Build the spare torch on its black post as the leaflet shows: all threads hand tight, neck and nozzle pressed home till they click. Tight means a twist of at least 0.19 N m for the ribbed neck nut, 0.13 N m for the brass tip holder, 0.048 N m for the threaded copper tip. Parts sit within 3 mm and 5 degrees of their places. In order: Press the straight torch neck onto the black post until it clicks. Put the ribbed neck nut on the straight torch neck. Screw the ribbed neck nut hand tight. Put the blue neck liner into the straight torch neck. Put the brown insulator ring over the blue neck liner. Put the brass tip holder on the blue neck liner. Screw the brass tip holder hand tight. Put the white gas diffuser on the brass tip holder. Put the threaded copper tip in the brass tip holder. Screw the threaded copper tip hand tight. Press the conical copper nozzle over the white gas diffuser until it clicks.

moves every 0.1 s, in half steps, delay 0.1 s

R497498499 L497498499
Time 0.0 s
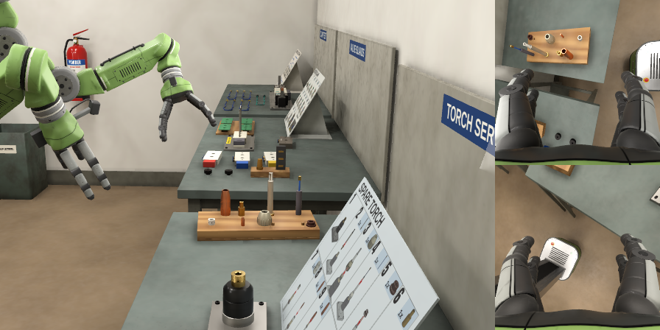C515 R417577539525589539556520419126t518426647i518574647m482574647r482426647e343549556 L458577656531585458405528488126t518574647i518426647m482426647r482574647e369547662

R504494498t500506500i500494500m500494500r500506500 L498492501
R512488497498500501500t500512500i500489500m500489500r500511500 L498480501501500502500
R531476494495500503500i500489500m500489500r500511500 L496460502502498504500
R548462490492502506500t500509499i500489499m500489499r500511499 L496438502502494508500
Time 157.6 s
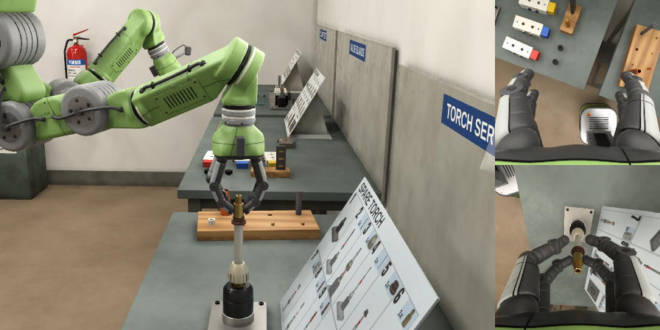C515 R498580502500600500600500500023t518481647i518520646m482514645r482486645e427540526 L453561688544589514531500405126t518574647i518426647m482426647r482574647e374554649

R512498497499596498500e512496497
R507498497499572498500e510498497
R503498496500548500500e505500497
R499498498500524500500
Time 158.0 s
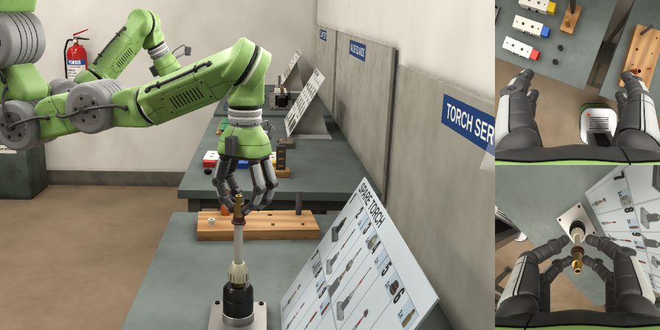C515 R500580501500600500582500443023t518481647i518520646m482514645r482486645e430539525 L453561688544589514531500405126t518574647i518426647m482426647r482574647e374554649

hold
hold
Rm500488495r500512495
R496498502500496500500m500496499r500504499
R495498503500482500500i500501500m500501500r500499500
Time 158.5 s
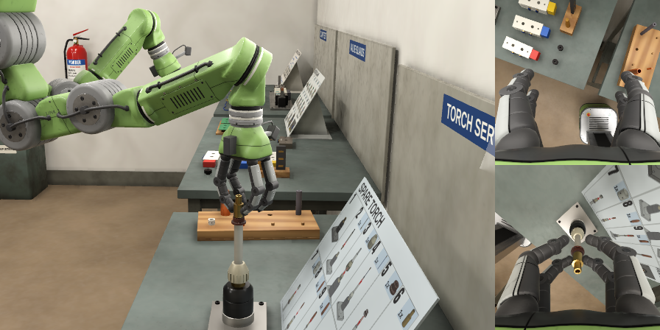C515 R500580501500600500578500438023t518481647i518520646m482514645r482486645e430539525 L453561688544589514531500405126t518574647i518426647m482426647r482574647e374554649

R491498504500460500500t500498500i500502500m500501500
R487498506499430498500t500497500i500503500m500501500r500498500
R483498506500404500500t500496500i500503500m500502500r500498500
R479498503500388500500t500498500r500498500e485494505
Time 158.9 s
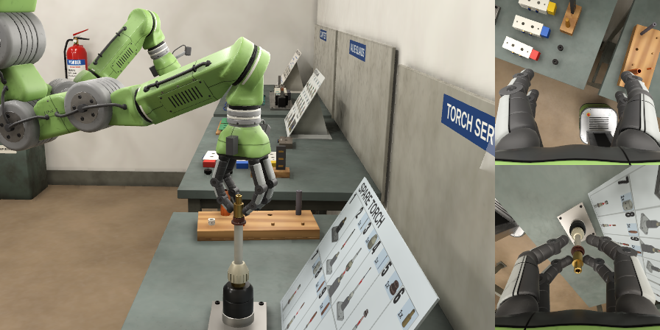C515 R499580502500600500592500461026t518479647i518521647m482516646r482484646e429538525 L453561688544589514531500405126t518574647i518426647m482426647r482574647e374554649

R480498501500384500500i500501500e486502502
R480498496500384500500m500504500r500497500e489508501
R483498493500384500500m500504500r500496501e493506499
R484500490498384501500m500504500e492502497
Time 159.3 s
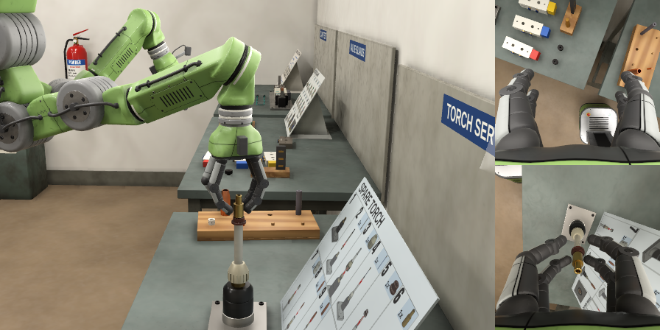C515 R496580502501600500592499539030t518477647i518523647m482518646r482482646e425538526 L453561688544589514531500405126t518574647i518426647m482426647r482574647e374554649

R487498486498384501500r500497501e495500498
R489498485499384503500e497498495
R492500484501384502500e501500493
R497498484500384500500m500501501e503498492
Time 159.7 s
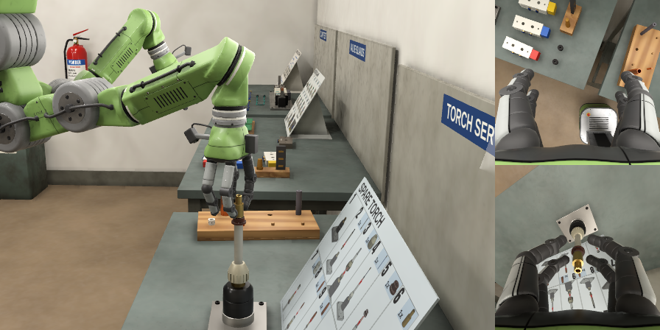C515 R493580499500600500534500594030t518477647i518523647m482522646r482478647e424538525 L453561688544589514531500405126t518574647i518426647m482426647r482574647e374554649

R499498483500384500500e505496493
R504498485500384500500e507494492
R507498486500384500500e510496493
R509498487499382498500e512496492
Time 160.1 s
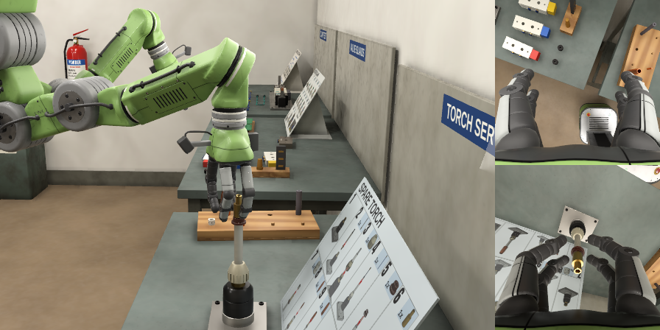C515 R494580496500600500455500589030t518477647i518523647m482523647r482478647e425538524 L453561688544589514531500405126t518574647i518426647m482426647r482574647e374554649

R510498489499384498500e513496494
R513498494499384498500e513496496
R514498498499384498500e516496497
R516496501497384499500e517496499
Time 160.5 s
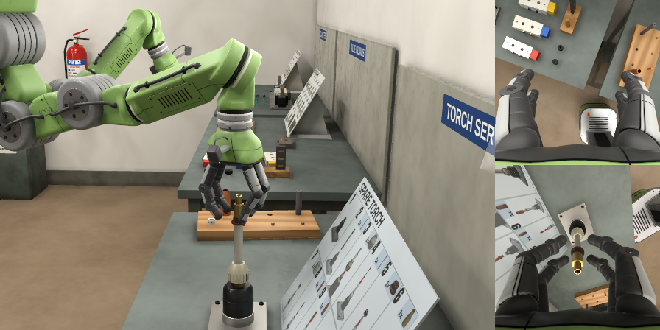C515 R496580493500600501404500527030t518477647i518523647m482523647r482478647e427536522 L453561688544589514531500405126t518574647i518426647m482426647r482574647e374554649

R515496504497384499500e515498499
R512498507500384500500e512498501
R511498510500384500500e512498501
R509498514500392500500e507500505
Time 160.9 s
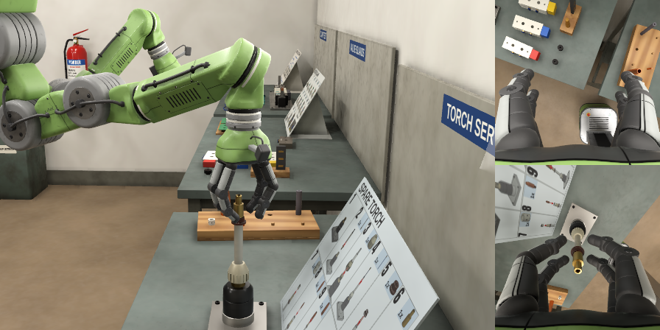C515 R500580494500600500414500448030t518477647i518523647m482523647r482478647e430535522 L453561688544589514531500405126t518574647i518426647m482426647r482574647e374554649

R507498514499404498500e505498506
R503498510500428500500e504496503
R499498507500454500500e504500500
R497498504502478499500
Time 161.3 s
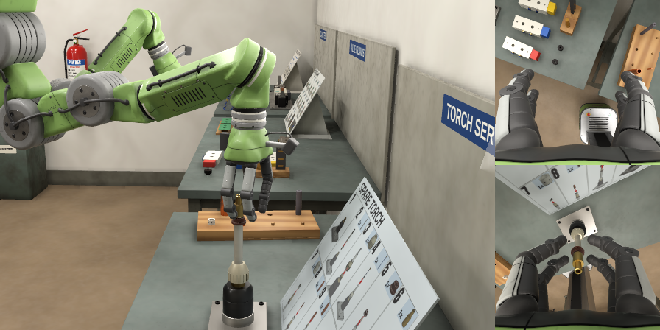C515 R502580496500600500465500406030t518477647i518523647m482523647r482478647e431535523 L453561688544589514531500405126t518574647i518426647m482426647r482574647e374554649

hold
R498498501
hold
Rt500504500i500496500m500492500r500509500
Rm500484496r500515496
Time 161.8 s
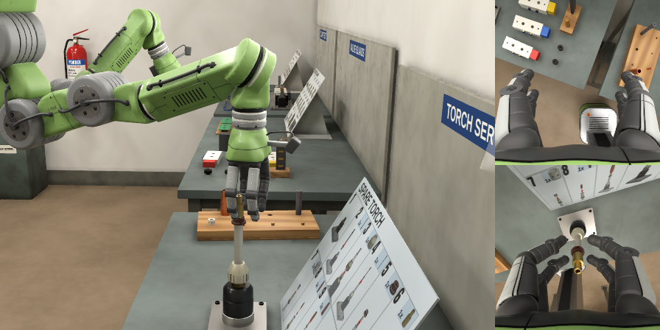C515 R502580496500600500475500403030t518477647i518523647m482523647r482478647e431535523 L453561688544589514531500405126t518574647i518426647m482426647r482574647e374554649

Rt500503500i500497500m500484495r500515496
Rm500484494r500515495
Rm500483493r500517493
Rm500483493
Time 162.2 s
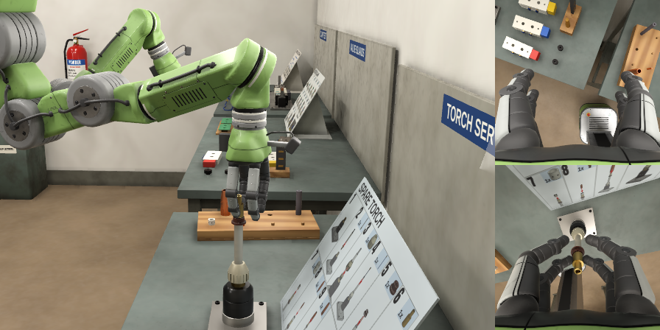C515 R502580496500600500475500403023t518481647i518520647m482515646r482486646e431535523 L453561688544589514531500405126t518574647i518426647m482426647r482574647e374554649

Rr500516492
hold
hold
hold
R496496497500518500500
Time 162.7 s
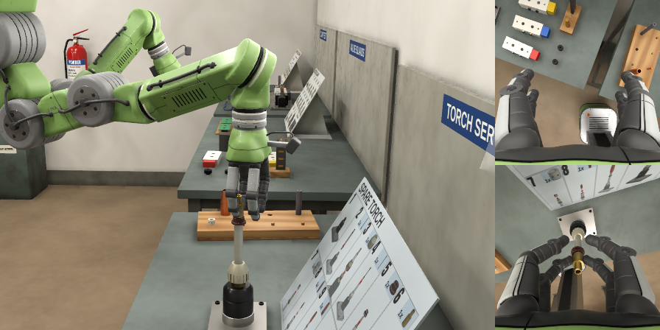C515 R502580496500600500474500403023t518481647i518520647m482515646r482487645e431535523 L453561688544589514531500405126t518574647i518426647m482426647r482574647e374554649

R495496494500540500500
R491496491500572500500
R488496488500598500500
R484496490500612500500
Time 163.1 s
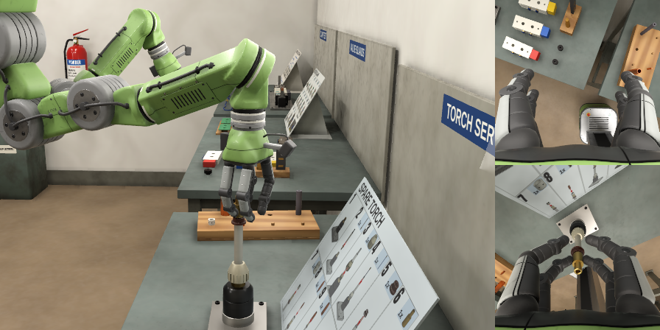C515 R501580495500600500442500418023t518481647i518520647m482515646r482486645e431537522 L453561688544589514531500405126t518574647i518426647m482426647r482574647e374554649

R482496491498614501500e495510498
R480496496500616500500e489498501 Le500500500
R479496499500616500500e489498501
R479496503500616500500e487498504 Le503504501
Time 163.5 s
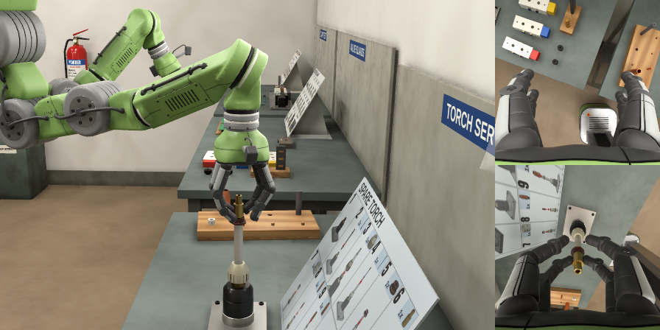C515 R498580493501600500401500486023t518481647i518520647m482514646r482486645e430539521 L453561688544589514531500405126t518574647i518426647m482426647r482574647e374554649

R480496505500616500500e487496506 Le504504503
R480496509500616500500e487502506
R482496513500616500500e490506507 Le497494499
R487496515500616500500e496508506
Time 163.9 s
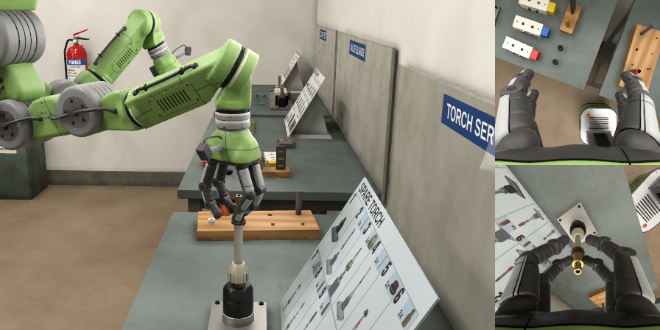C515 R495580494501600499422501563023t518481647i518520647m482514646r482486645e426540522 L453561688544589514531500405126t518574647i518426647m482426647r482574647e374554649

R488496517502616499500e498510505
R491496518502616499500e498508505
R496496520500616500500e501502506
R501496520500616500500e503498507
